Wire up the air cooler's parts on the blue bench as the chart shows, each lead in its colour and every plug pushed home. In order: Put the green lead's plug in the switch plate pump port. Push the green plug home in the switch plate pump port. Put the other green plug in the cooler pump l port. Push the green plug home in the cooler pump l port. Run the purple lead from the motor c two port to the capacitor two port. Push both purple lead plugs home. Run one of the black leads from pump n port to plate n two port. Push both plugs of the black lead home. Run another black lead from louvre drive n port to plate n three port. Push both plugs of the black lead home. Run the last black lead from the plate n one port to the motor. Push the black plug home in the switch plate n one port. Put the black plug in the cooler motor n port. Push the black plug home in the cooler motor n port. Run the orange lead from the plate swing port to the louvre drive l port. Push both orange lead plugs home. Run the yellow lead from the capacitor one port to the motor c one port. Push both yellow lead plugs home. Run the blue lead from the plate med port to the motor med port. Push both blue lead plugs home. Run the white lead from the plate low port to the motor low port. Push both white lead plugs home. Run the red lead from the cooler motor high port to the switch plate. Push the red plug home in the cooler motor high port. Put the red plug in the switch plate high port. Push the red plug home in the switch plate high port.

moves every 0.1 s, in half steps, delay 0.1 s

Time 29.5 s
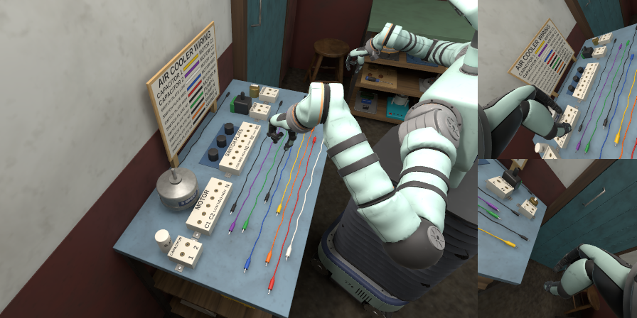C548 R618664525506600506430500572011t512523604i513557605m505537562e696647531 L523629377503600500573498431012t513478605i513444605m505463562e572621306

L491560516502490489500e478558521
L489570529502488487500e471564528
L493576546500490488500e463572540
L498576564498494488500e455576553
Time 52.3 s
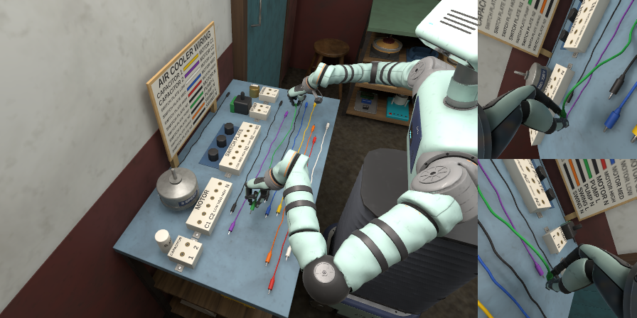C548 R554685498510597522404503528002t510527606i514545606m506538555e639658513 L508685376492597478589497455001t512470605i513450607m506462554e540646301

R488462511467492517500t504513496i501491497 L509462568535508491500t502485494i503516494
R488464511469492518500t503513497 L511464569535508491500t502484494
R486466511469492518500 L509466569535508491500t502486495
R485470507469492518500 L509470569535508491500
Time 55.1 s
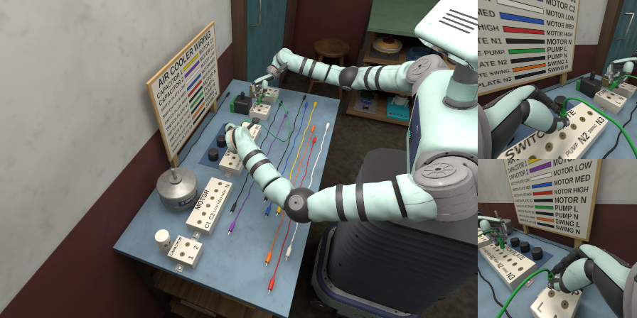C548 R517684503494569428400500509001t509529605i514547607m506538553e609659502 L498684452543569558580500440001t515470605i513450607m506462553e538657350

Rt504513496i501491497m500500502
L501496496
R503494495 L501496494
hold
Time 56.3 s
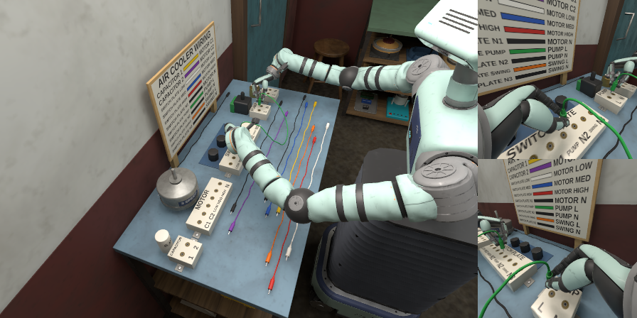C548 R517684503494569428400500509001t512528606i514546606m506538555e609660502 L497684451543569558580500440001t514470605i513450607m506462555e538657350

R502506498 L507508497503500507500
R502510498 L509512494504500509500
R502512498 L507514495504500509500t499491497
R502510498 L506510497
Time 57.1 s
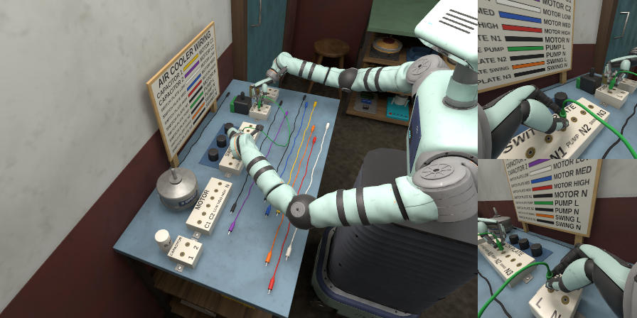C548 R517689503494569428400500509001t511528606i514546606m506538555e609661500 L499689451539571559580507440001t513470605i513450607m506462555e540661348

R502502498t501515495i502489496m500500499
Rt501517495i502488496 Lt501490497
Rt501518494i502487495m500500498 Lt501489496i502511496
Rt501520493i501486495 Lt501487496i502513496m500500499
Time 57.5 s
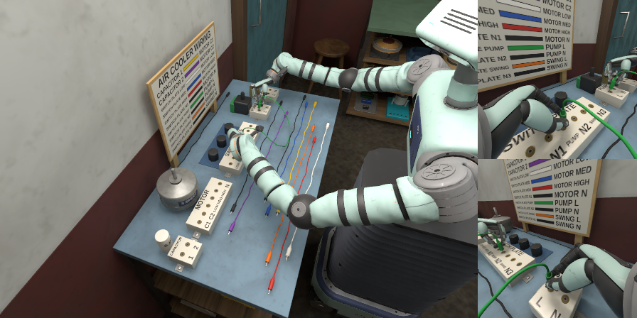C548 R517689503494569428400500509001t511527606i514545606m506538554e608661500 L499690451539571559580507440001t513470605i513450607m506462555e540661348

Ri502486495 Lt501486495i502514495m500500498
R502496498t502521493 Lt501485495i502516495
R502490498 Lt501485494i503517494
R502482498t504518495i499489496 L502498498
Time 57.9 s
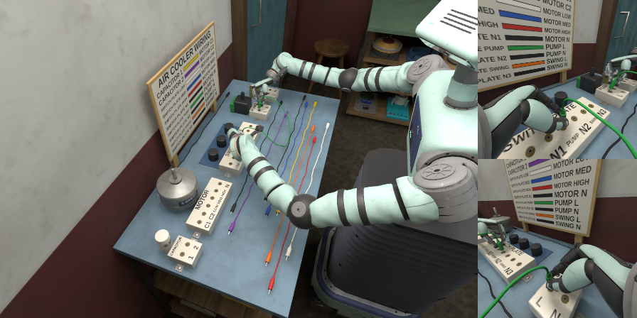C548 R517689503494569428400500509000t507529605i518544606m506538553e609661500 L499690451539571559580507440000t513469605i513450607m506462553e540661348

R503476495t508510497i497491496
R503476495t509506499i497492497m500500501 Lt501486495
R502478498t510507499
R500484498 Lt500489497i501512496
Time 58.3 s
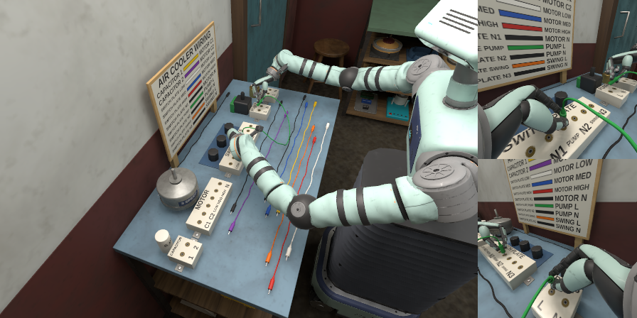C548 R517685503494570428400500509000t503530604i515543606m506538553e609660501 L499690451539571559580507440000t513469604i514450607m506462553e540661348

R502490498m500500501 Lt500493498i500509497
Lm500500501
Lt501490497i501510497
Rt506513497 Lt501488496i502512496
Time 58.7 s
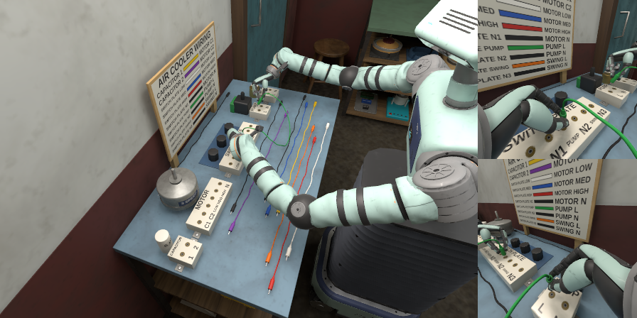C548 R517683503494569428400500509000t506527605i515543606m506538554e609659502 L499690451539571559580507440001t513470605i513450607m506462553e540661348

Lt501486495i502513496
Rt504513497 Lt501485495i502515495m500500499
R502498498499500496500 Lt501484494i503516494
R500498498498500490500 Lt501485494
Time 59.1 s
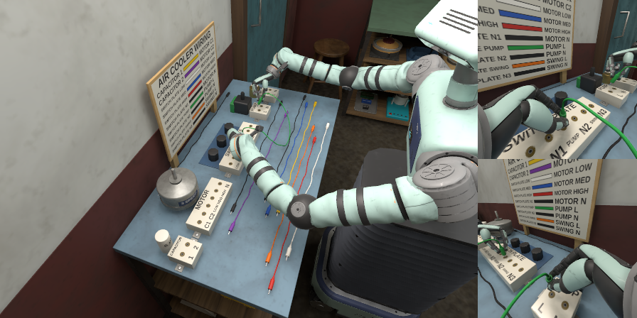C548 R517683503494569428400500509000t506527605i515543606m506538555e609659502 L499690451539571559580507440000t513469605i513450607m506462554e540661348

R497496496499500482500
R495496497499500474500 Lt501487495i502514495
R495498497500500469500t504514497i501491497 Lt500491497i501510497
R497498496500500469500t505513497 Lt500493498i501509498m500500501
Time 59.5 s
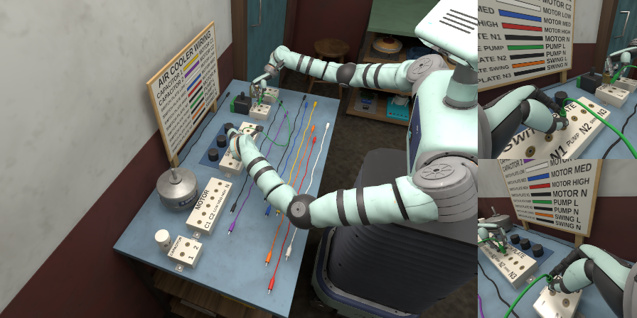C548 R517684503505568427402517509000t505528605i515543606m506538555e602652501 L499690451539571559580507440000t513469604i514450607m506462553e540661348

R497498496499500474500t504514496i501490496 Lt500492498
R499498496498500480500t505515496i501489496m500500499 Lt500491497i501510497
R501496496500500488500t505516495i502487495 Lt500489496i501511496
Rt506516495i503485494 Lt501488496i502513496
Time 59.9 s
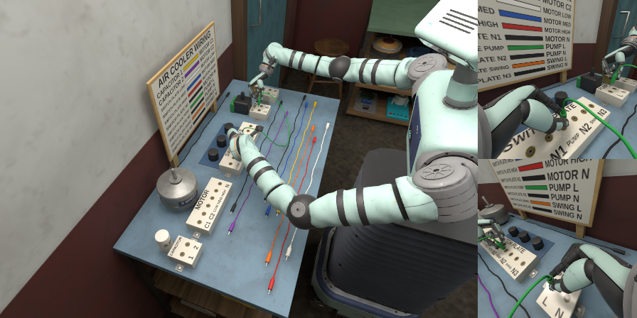C548 R516684503517565426406533508000t504529605i514544606m506538554e595646498 L499690451539571559580507440001t513469605i514450607m506462554e540661348

Rt506512497i502490496m500500499 Lt501487495i502514495m500500499
Rt507500501i499503501m500500502 Lt501488496i502513496
Rt507501501m500499503 Lt501492497i501509497
Rt507506499i500497499m500500502 Lt500492498m500500501
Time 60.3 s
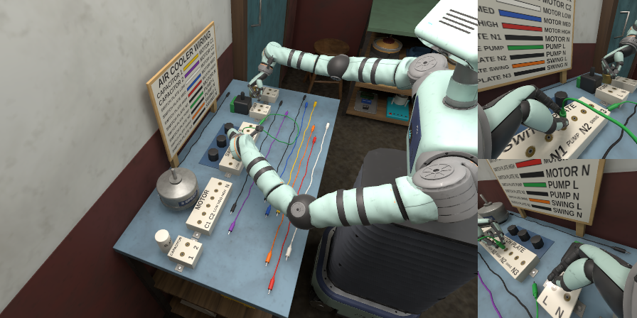C548 R516684503518565426407535508000t507538603i516536603m506537554e594645497 L499690451539571559580507440000t513469604i513450607m506462553e540661348

Rt506508498i500495498m500500499
R505496495t506508497i501493497
R507496495t506497502i499505502m500500501
Ri499506502m500499504
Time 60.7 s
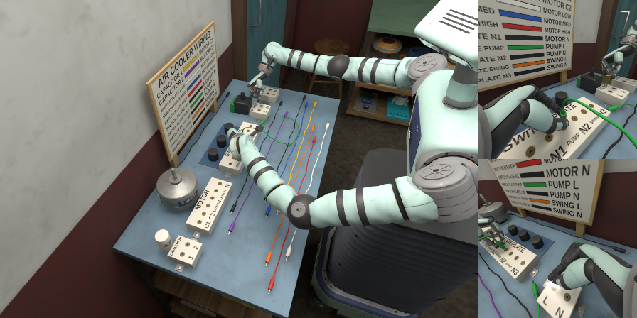C548 R516684503518565427407535508000t507539602i515536603m506537554e595645498 L499690451539571559580507440001t513470605i514450607m506462554e540661348

Rm500499506
hold
Rt505498501i500505502m500500504
hold
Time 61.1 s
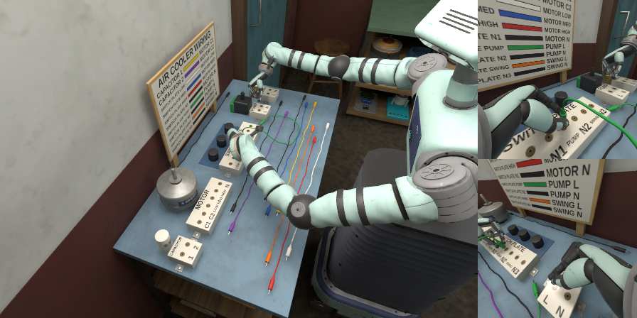C548 R516684503518565426407535508000t507538603i515538604m506536560e595646498 L499690451539571559580507440001t513470605i514450607m506462554e540661348

hold
Rt505499500i501503501
Rt504502499i501500500m500500499
Rm500500498
Rt504501500m500500497 L502494498
L502488498
Rt503500500m500500498 L502482500
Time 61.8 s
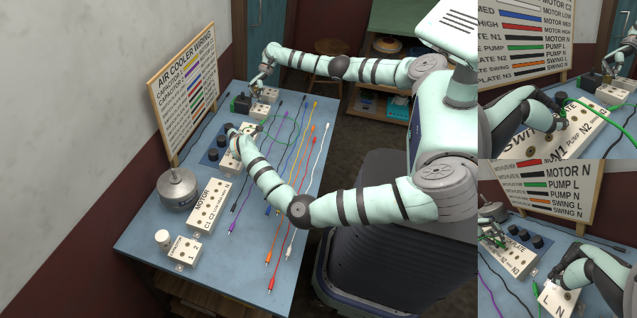C548 R516684503518565426407535508000t508539602i516538604m506536560e595646498 L499689451539571559580507440001t513470605i514450607m506462554e540661348

Ri501501501m500500498 L504478497
L504476497
L504478497t502491497m500500501
Rt502497501i500504501m500500501 L502482498
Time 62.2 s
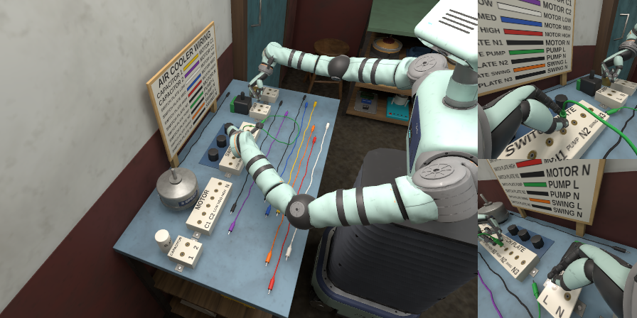C548 R516684503518565426407535508000t508539602i517538604m506536558e595646498 L499686451539571559580507440001t512470605i514450607m506462554e539660347

Rm500500502 L502490498
hold
Rt502499500i500504501m500500502
hold
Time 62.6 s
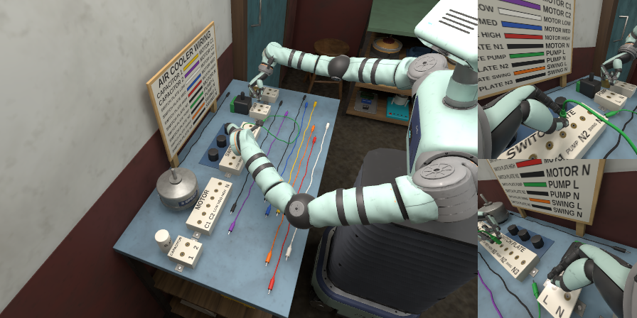C548 R516684503518565426407535508000t508537602i517538604m506536560e595646498 L499684451539571559580507440001t513469605i514450607m506462555e538659347

hold
Rt503500500i501503501
Rt502501500m500500499
hold
Rm500500498
Rt502500500 L502502498
L502510500497500496500
L504512499
L504510499497500496500
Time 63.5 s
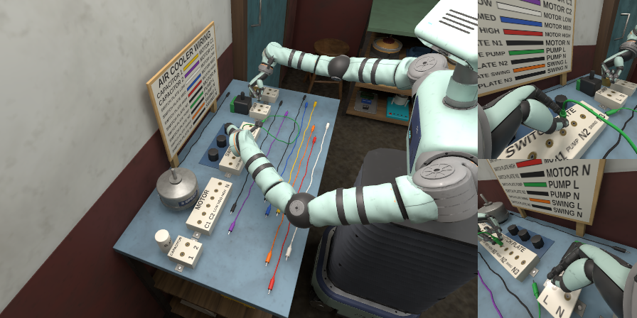C548 R516684503518565427407535508000t508538602i517537604m506536558e595646498 L499686451540571558580505440001t513469605i514450607m506462555e539659348

L502510498
L502508498
L504506497
L502504498
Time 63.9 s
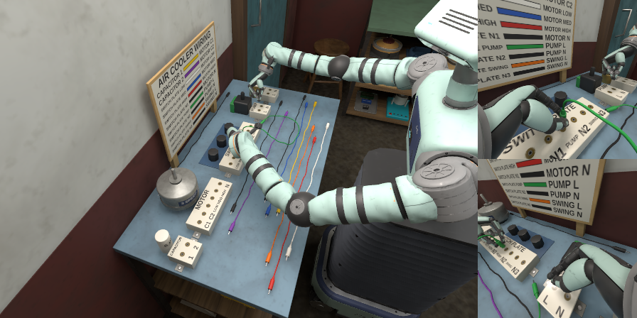C548 R516684503518565426407535508000t508538602i517537604m506536558e595646498 L499689451541571558580503440001t513469605i514450607m506462555e539660349

L502502498
hold
Lt501490497i501510497
Lt501489497i501511497
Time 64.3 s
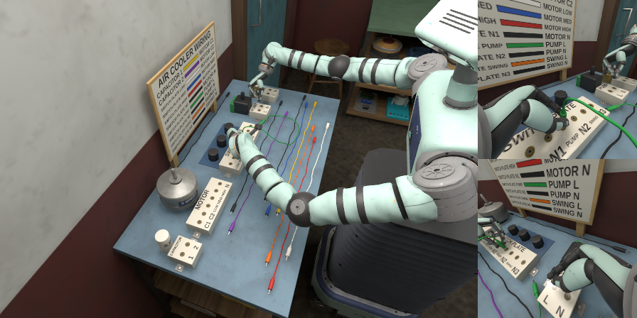C548 R516684503518565426407535508000t508538602i517537604m506536558e595646498 L499690451541571558580503440001t514469605i513450607m506462555e539660349

Lt501488496i502512496m500500499
Lt501487495i502514495m500500498
Lt501486495i503516495
Lt501485494i502516494
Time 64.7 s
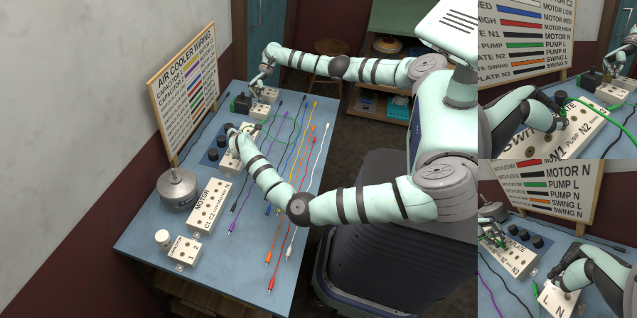C548 R516684503518565426407535508000t508538602i517538604m506536558e595646498 L499690451541571558580503440000t514469605i513450607m506462554e539660349

hold
Lt501487495i501514495
Lt501486495i503516495
Lt501485495
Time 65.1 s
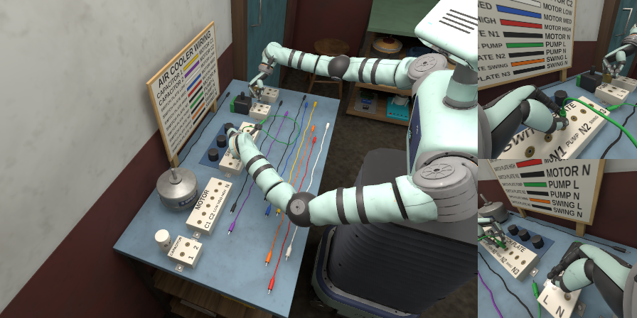C548 R516684503518565426407535508000t508538602i517538604m506536558e595646498 L499690451541571558580503440000t514469604i513450607m506462553e539660349

hold
L504500497t501487496i501515495
Lt500491497i500511496
L502500498t500492497
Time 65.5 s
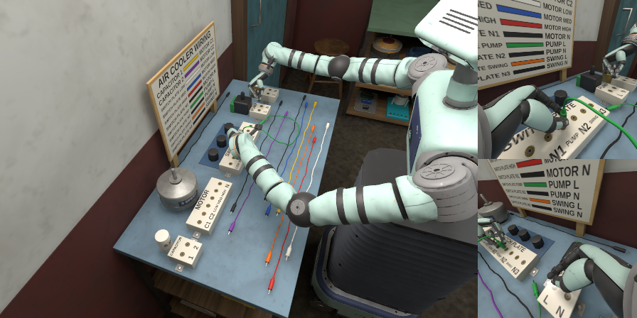C548 R516684503518565427407535508000t508538602i517538604m506536558e595646498 L499690451541571558580504440000t513469605i513450607m506462553e540660349

Lt501490496
Lt501488496i502512496
Lt501486495i502513496
Lt501485495i502515495
